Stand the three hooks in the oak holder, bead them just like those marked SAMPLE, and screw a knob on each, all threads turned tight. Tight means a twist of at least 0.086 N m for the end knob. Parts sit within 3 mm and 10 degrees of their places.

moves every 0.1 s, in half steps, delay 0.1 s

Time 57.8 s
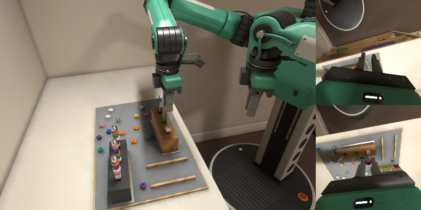C536 R503609393500600500524500403019e498543486 L557597369500600500478500402021e619552300

R503530501
R502532499
R501542502e495516491
R501554502
R503560501
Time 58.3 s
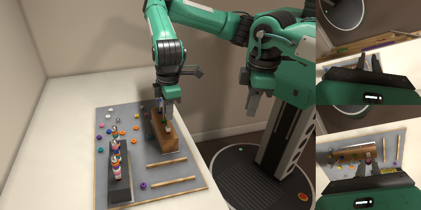C536 R503620393500600500524500403019e496548484 L557597369500600500478500402021e619552300

R503556501
R501534502
R501512502
hold
hold
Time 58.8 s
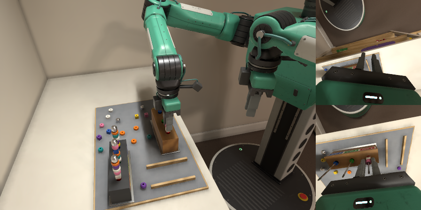C536 R503628393500600500524500403019e495552483 L557597369500600500478500402021e619552300

R501498502500500500513
hold
hold
R503498501
R503494501
R503480501
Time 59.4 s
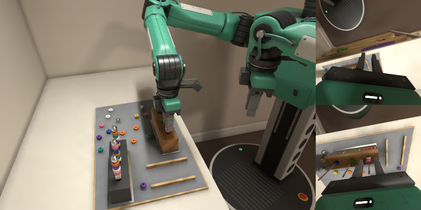C536 R503628393500600500524500403032e495552483 L557597369500600500478500402021e619552300

R501460502
R499424503e510466506
R491400509500500500504e514456513
R458422531e506474537
R422472559e496504556
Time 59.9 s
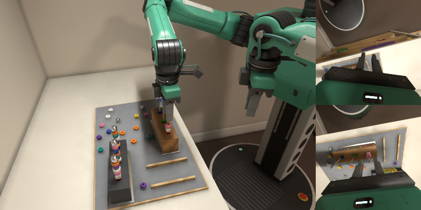C536 R502612394500600500524500403036e497544488 L557597369500600500478500402021e619552300

R397516574
R394540578
R396548577501500502500
R398548576e494536548
R398548576e495532539
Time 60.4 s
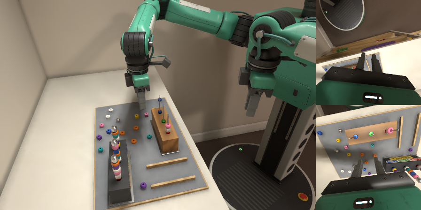C536 R478617411501600500524500403036e495551502 L557597369500600500478500402021e619552300

R396548577e495536534
R396548577e495536525
R397550574
R408556566
R429562553
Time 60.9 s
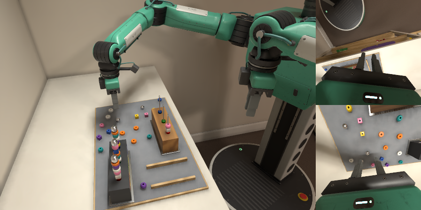C536 R448632432501600500524499403036e493562512 L557597369500600500478500402021e619552300

R458556531
R485542510
R502522499
hold
hold
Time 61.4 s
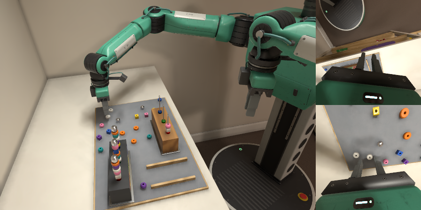C536 R440643437501600500524500403036e493567512 L557597369500600500478500402021e619552300

hold
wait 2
R503496496
hold
R504496498
hold
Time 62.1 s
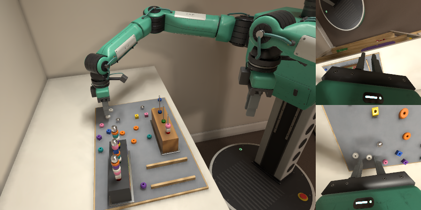C536 R440643437500600500524500403036e493567511 L557597369500600500478500402021e619552300

hold
hold
R503512496
R503528496
R503536496
R502532499
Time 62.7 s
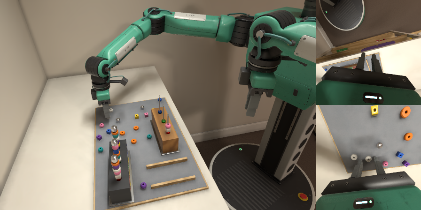C536 R440647436500600500524500403036e492568511 L557597369500600500478500402021e619552300

R502516499
R503504501
hold
R503498501501500502481
hold
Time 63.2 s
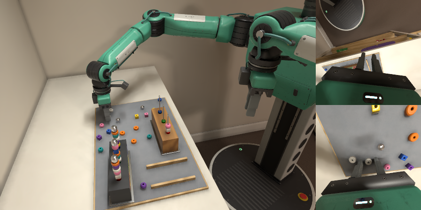C536 R440650436500600500524500403036e492571510 L557597369500600500478500402021e619552300

hold
hold
hold
R502498499500500500495
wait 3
R508482498
R516464492e500482496
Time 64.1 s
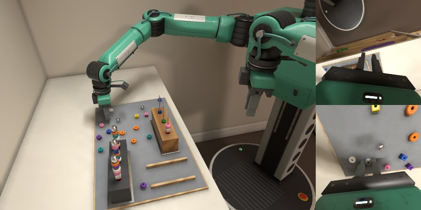C536 R440650436500600500524500403020e492570510 L557597369500600500478500402021e619552300

R541448471e503466494
R572440451
R591436437
R597432431
R601430429499500498500
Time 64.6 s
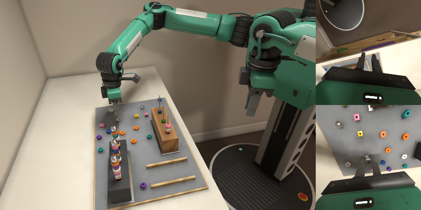C536 R458635424499600500524500403020e493561508 L557597369500600500478500402021e619552301

R602432431
R602432431e505458457
R602432431e507454449
R602432431e509456443
R602434431e510460438
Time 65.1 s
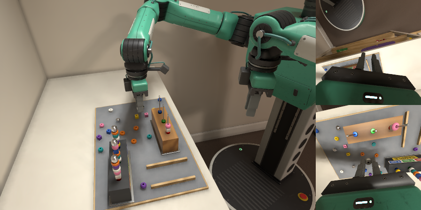C536 R481619408499600500524500403020e495552501 L557597369500600500478500402021e619552300

R596434434
R585444442
R564464458
R537490476
R516500492
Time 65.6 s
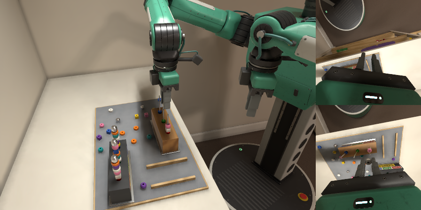C536 R502606393499600501524501403020e498542487 L557597369500600500478500402021e619552300

hold
hold
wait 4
R501500502
hold
hold
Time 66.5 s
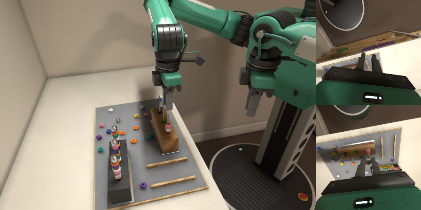C536 R503607393500600500524500403020e498542485 L557597369500600500478500402021e619552300

R502498504
hold
R501508502
R502526499
R503538501
R503538501e496514493
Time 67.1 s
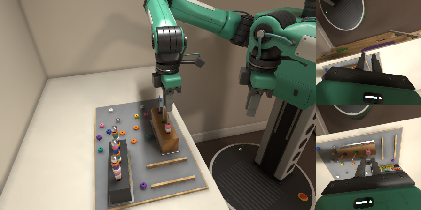C536 R503611393500600500524500403020e497545485 L557597369500600500478500402021e619552300

R501534502
R501536502
R501540502
R503542501
R503532501
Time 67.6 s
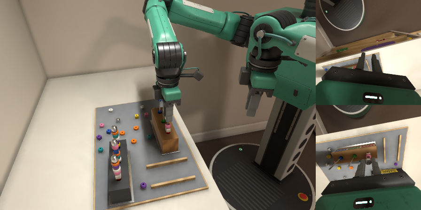C536 R503620393500600500524500403020e496548484 L557597369500600500478500402021e619552300

R503516501
hold
hold
hold
R501498502500500500514
